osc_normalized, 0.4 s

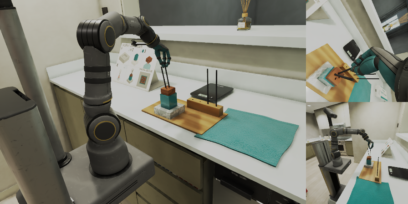R 494 125 1154, 0 -17 -99, 100 -1 0, 0, tips 13 32 104, 17 43 105, 3 43 105. Base. Camera -208 -547 1416, 61 67 -42, 71 -70 -9

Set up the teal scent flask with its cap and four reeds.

[-0.001, -0.004, -0.035, 0.000, 0.000, 0.000, 1.00, 0.000, 0.000, 0.000, 0.000, 0.000, 0.000, 0.000, 0.000, 0.000, 0.000, 0.000, 0.000]
